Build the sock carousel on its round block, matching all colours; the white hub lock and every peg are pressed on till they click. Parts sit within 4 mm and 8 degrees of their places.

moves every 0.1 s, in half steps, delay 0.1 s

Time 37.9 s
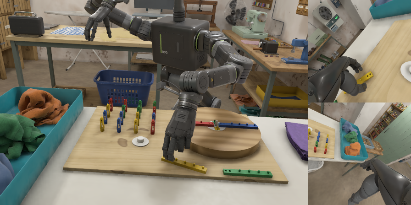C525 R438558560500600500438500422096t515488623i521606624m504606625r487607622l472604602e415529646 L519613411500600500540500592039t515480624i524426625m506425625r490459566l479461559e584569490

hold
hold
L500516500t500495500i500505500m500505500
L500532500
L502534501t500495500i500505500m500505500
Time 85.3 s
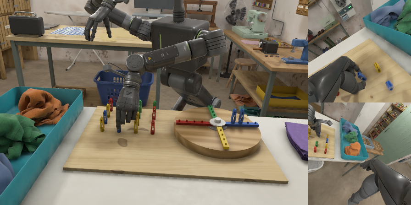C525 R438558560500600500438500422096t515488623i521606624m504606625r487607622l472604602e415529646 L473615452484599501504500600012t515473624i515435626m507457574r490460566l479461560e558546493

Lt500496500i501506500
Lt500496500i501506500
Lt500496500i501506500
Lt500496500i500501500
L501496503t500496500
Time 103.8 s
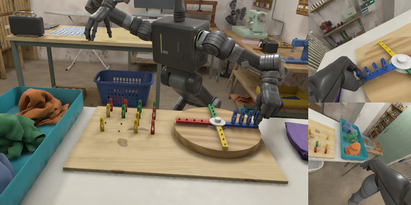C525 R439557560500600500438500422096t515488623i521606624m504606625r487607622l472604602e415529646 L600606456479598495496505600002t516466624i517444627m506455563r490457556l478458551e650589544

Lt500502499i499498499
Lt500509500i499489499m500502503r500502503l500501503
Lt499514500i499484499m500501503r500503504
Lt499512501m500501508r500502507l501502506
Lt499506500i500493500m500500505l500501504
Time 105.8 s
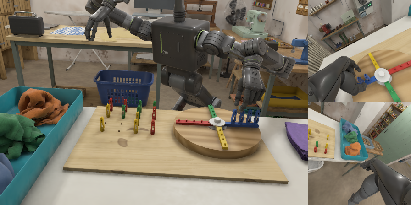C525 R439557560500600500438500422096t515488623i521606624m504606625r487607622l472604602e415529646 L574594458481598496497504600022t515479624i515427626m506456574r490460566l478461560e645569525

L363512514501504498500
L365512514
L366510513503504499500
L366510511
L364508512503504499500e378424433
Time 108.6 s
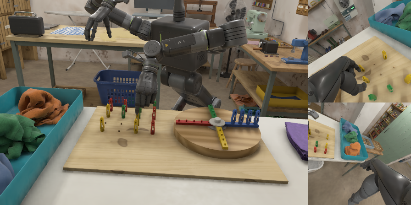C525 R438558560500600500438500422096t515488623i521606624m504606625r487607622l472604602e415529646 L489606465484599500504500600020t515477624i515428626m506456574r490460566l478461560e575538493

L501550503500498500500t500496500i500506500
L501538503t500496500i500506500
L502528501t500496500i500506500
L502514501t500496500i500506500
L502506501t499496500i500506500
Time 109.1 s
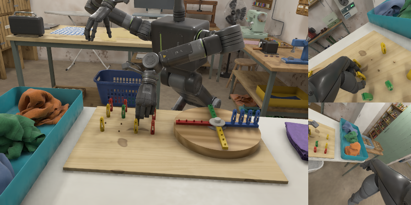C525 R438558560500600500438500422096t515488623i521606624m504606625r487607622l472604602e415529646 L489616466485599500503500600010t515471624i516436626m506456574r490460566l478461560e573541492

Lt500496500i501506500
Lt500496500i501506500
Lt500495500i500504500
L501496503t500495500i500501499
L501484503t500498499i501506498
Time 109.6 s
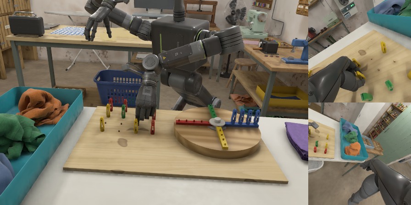C525 R438558560500600500438500422096t515488623i521606624m504606625r487607622l472604602e415529646 L489617465484599500503500600001t515466625i516443627m506456574r490460566l478461560e573542492

L504466501t501494498i502511497m500500498r500500499l501499499
L511444494500496500500t501489496i503516495m500500497r500500497l501500497
L524434488500488500500t501486496i502515495m500500497
L549438475500472500500t501488496i501511496m500500497r500500497l501500497e531472508
L571450462499458502500t501492498i500507498m500500497r500500497l501499497e531474508
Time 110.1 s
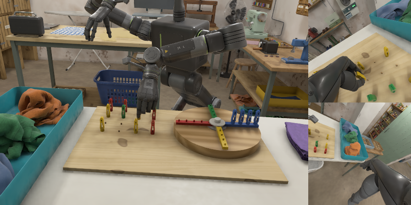C525 R438558560500600500438500422096t515488623i521606624m504606625r487607622l472604602e415529646 L491608464484599500499500600000t515466625i517445626m506456572r490460564l479461557e576539492

L589466452500444500500t502494498i501506498m500500497
L591480451498438499500t501493498m500500497r500500497l500500498
L592490449498434499500t502492498i502509497m500500497l500500498
L591496451498434499500t502490497i502510496m500500497r500499497e513500501
L591496451498434499500t502489497i502511496m500500497l500499498
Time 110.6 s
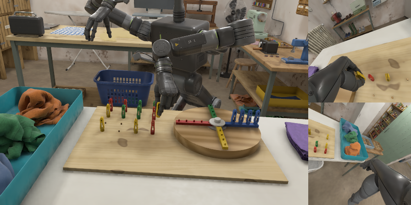C525 R438558560500600500438500422096t515488623i521606624m504606625r487607622l472604602e415529646 L513600451486599491451501587000t515466624i516445626m507456567r490460560l479460554e584536493

L591494451498434499500t501490497i501509497m500500497r500499498
L591496451499436497500t501492497i501508497m500499498r500499498
L590496448499436497500t501493498i501507498r500499499l500499499
L590494448499434497500t501494498i501507498m500500501l500499500e491510496
L590494448499434497500i501506498r499499501e488508497
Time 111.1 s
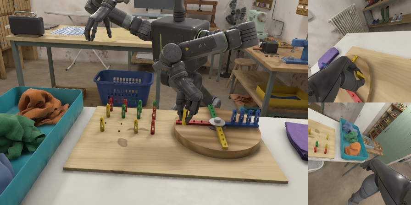C525 R438558560500600500438500422096t515488623i521606624m504606625r487607622l472604602e415529646 L535600438494599485412502548001t515466624i517445626m507455563r490458557l478459552e585538493

L589494450499438497500m500500502l500500501e487510495
L592494449498444499500
L584496452498458499500m500500501r500500501
L573496458498474499500
L550506473499488497500i500507498
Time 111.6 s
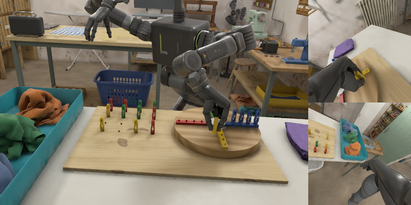C525 R438558560500600500438500422096t515488623i521606624m504606625r487607622l472604602e415529646 L555599426501599483400503507001t515466624i517445626m507455565r490458558l478459552e584541492

L530514484
L513514494i501507498
hold
Ll501500501
L500496504
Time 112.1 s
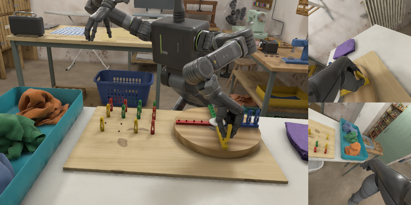C525 R438558560500600500438500422096t515488623i521606624m504606625r487607622l472604602e415529646 L563602422503598483400504501001t515466624i516445626m507456566r490458559l478459553e584544491

hold
L501496503500498500500
hold
hold
hold
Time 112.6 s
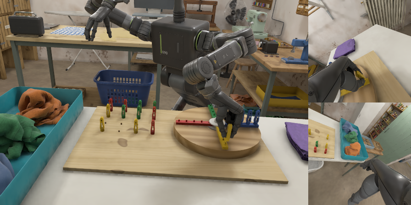C525 R438558560500600500438500422096t515488623i521606624m504606625r487607622l472604602e415529646 L563602422504598483400504500001t515466624i516444626m507456566r490458559l479459553e584544491

hold
hold
L499496504
hold
L499496504
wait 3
L499504502501502496500
L497510503502504494500
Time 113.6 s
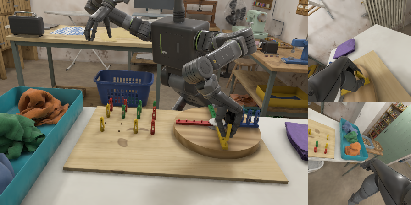C525 R438558560500600500438500422096t515488623i521606624m504606625r487607622l472604602e415529646 L562601422504598483400504501001t515466624i516444626m507456566r490458559l479459553e584544491

L497512503502502494500
L499512502
L499512502
L499514502
L501518503t502493498
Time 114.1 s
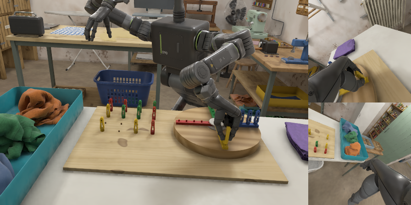C525 R438558560500600500438500422096t515488623i521606624m504606625r487607622l472604602e415529646 L562605422507599484400507502001t515466624i516444626m507456566r490458559l479459553e582546491

L501522503t502492498i501509497r500500499l500500499e496504500
L502520501t502491498i501510497m500500499r500499498
L500516500t502490498i502511496m500500498l500500498
Lt501489497i502513495r500499498
Lt501488496i502514494m500499498
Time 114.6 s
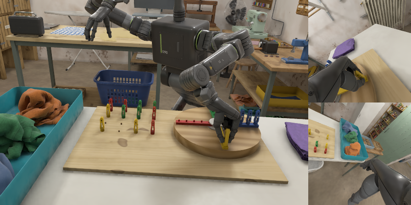C525 R438558560500600500438500422096t515488623i521606624m504606625r487607622l472604602e415529646 L562607422507598484400507502000t517465624i516445626m507456564r490457557l478459552e581546491

hold
L504506501
L506498502500498500500l500499500
L508496501500494500500
L510496502500492500500
L510496502500492500500t500490497i502512496
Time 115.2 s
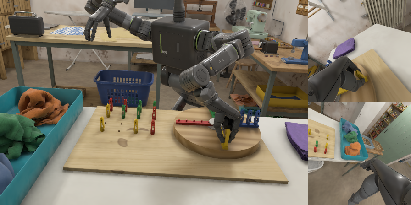C525 R438558560500600500438500422096t515488623i521606624m504606625r487607622l472604602e415529646 L563607422507598484400507499000t516465624i516445626m507455563r490457556l478458551e581546491

L507496503500494500500t500494499i501508498
L506496502500494500500i501506498m500501501r500500501l501501501
Lm500501502r500501501
L501498503r500501502
Lm500500502l500500501
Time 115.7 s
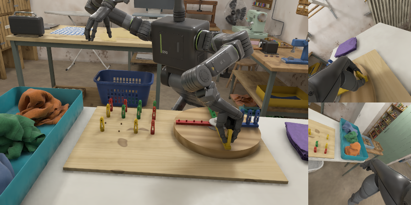C525 R438558560500600500438500422096t515488623i521606624m504606625r487607622l472604602e415529646 L564606422508599485400507495001t516466625i516445626m507455564r490457557l478459552e581546491

hold
Lt500496499i501505499
Lt500499500i500502500m500500499
L501496503t500501500i500499500l500500499
L501494503t500501500
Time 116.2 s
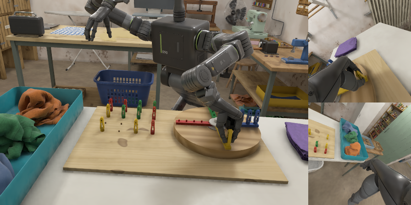C525 R438558560500600500438500422096t515488623i521606624m504606625r487607622l472604602e415529646 L564606422508598485400507495002t516466625i516443626m507455565r490458558l478459553e581546491

L501492503t500502500i500498500
L501480503t500502500i500497500
L501464503t500505500i499493500m500500502r500500501l501500501
L499444502t500510499i499488499m500502504r500500502l500500501
L494432504500502500500t499511499i499487499m500500503r500499504l501503503
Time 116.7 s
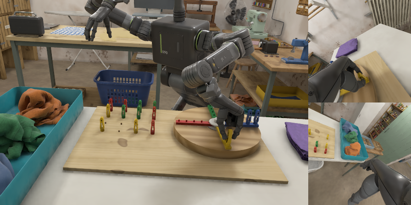C525 R438558560500600500438500422096t515488623i521606624m504606625r487607622l472604602e415529646 L564602422508599485400507495008t516470625i516439626m507455566r490458559l478459552e581545491

L471432512500508500500t499507500m500500502l501503504
L445444525500520500500m500500502r500500502e493466508
L421470535499538502500m499500505r500500502l500500502e499468508
L411494538499552502500m499500505l500500502e508476507
L413514538501560503500m500500504r500501502e515486506
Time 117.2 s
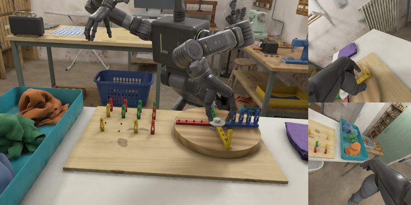C525 R438558560500600500438500422096t515488623i521606624m504606625r487607622l472604602e415528646 L553590427504598483401506513022t515479625i515427625m506456571r490457563l479462557e581537493

L415512535501564503500m500500502
L419514534501564503500i500501500l500500501
L419514534501564503500r500501501l500499501
L420512532503562503500
L420512532503562503500l500499501e502498501
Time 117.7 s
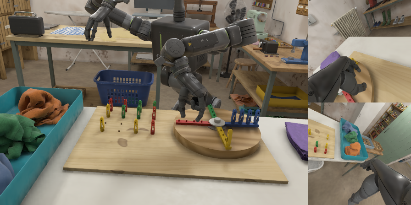C525 R438558560500600500438500422096t515488623i521606624m504606625r487607622l472604602e415529646 L532594435494599485421505561022t515479625i515427625m506457574r490459565l478461559e584535494

L420514532503564503500r500501501e498500499
L420514532501564503500e498502499
L420512532501564503500e496504499
L418512532503564503500
L416510531504562501500
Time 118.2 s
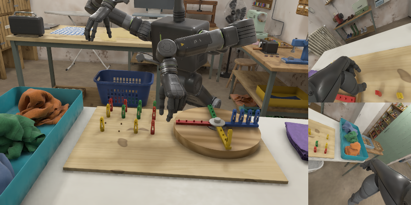C525 R438558560500600500438500422096t515488623i521606624m504606625r487607622l472604602e415529646 L511598443487599492464502593022t515479625i515427625m506457574r490460566l478461559e584535494

L416514533502558501500
L420514532502546501500e469508496
L430512530501532503500e462504498
L446512521501518503500
L464516515
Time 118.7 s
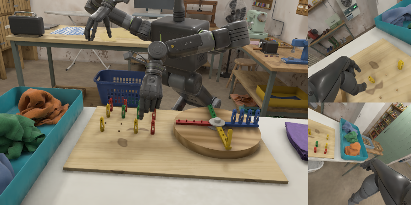C525 R438558560500600500438500422096t515488623i521606624m504606625r487607622l472604602e415529646 L491602451485599501504500600022t515479625i515427625m506457574r490460566l478461559e576537493

hold
L495504502
L502498501
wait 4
L503498499
hold
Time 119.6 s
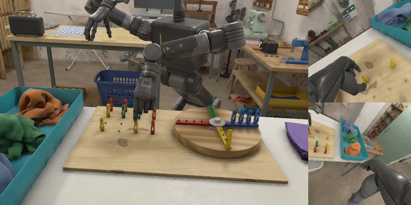C525 R438558560500600500438500422096t515488623i521606624m504606625r487607622l472604602e415529646 L488604452484599501505500600022t515479625i515427625m506457574r490460566l478461559e574538493

hold
hold
L504518501t500494499i500504500
L504540501500498500500
L503554503t500495500i500504500
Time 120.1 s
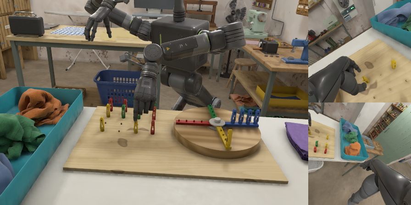C525 R438558560500600500438500422096t515488623i521606624m504606625r487607622l472604602e415529646 L489604452484599501504500600021t515478625i515428625m506457574r490460566l478461559e574539492

L499550502t500497500i500504500
L501538503t500497500i500504500e488514497
L502526501t500496500i500504500
L502512501i500504500
L502508501t500497500i500504500
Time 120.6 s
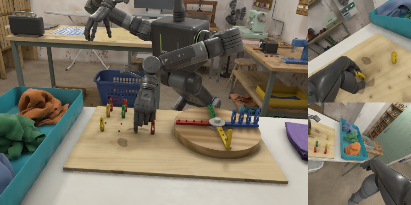C525 R438558560500600500438500422096t515488623i521606624m504606625r487607622l472604602e415529646 L489616452484599501503500600010t515471624i515434625m506457574r490460566l478461559e572544491

Lt500497500i500504500
Lt500496500i500505500
Li500505500
L501494503t499496500i500505500
L501480503t500496500i501505500
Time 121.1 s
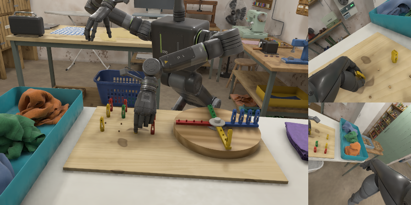C525 R438558560500600500438500422096t515488623i521606624m504606625r487607622l472604602e415529646 L489617452484599501504500600003t515466624i516440625m506456574r490460566l478461559e572544491

L502464501500498500500t500498500i500502500
L509444499498494499500t501496499i501505498r500500499
L520430497498486499500t501492497i501509496m500500497r500500497l501500498
L545426490500468500500t501489496i502511496e519464507
L570434483500452500500m500500497r500500497l501499497e524466510
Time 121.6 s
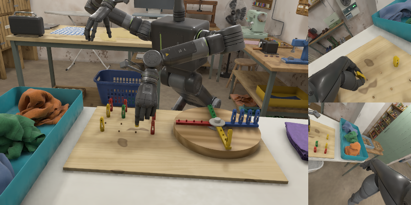C525 R438558560500600500438500422096t515488623i521606624m504606625r487607622l472604602e415529646 L490608451484599499499501600000t515465624i516443625m506456574r490460565l478461559e574540492

L584456478500440500500t501488496i502511496m500500497r500500497e523476507
L591476477498436499500i502512496m500500497r500500497l501500498e519484506
L595488474498434499500m500500497r500500497l500500498
L596498476499432497500m500500497r500500497l500500498
L597498474499432497500
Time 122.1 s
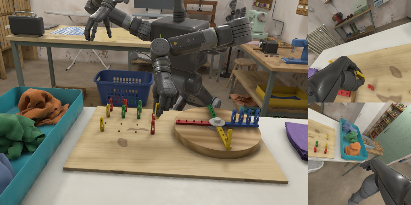C525 R438558560500600500438500422096t515488623i521606624m504606625r487607622l472604602e415529646 L510598446486599491454501589000t515464624i516443625m506456569r490460561l479460555e580535494

L594500475499434497500m500500497r500499497l500499498
L595502474498434499500e507504499
L594502475498432499500t502488496m500500497l500499498
L594500475499432497500
L594500475499434497500m500499498r499499499l500499498
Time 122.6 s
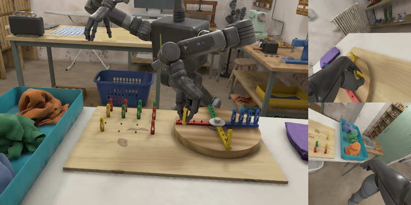C525 R438557560500600500438500422096t515488623i521606624m504606625r487607622l472604602e415529646 L535598438495599484410502544000t515464624i516443625m506456565r490459557l478459552e584537493

L595500474499436497500
L597500472499440497500
L592500475501452498500r500498499e512512498
L583500477501468498500e517508500
L558508485e515508500
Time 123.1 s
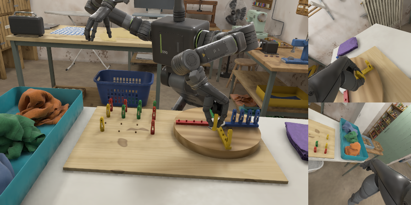C525 R438558560500600500438500422096t515488623i521606624m504606625r487607622l472604602e415529646 L556599432504599483400504501000t515464624i516443625m506455563r490458556l478458551e586540492

L535516493498494499500
L514512497498498499500
hold
L499498502
hold
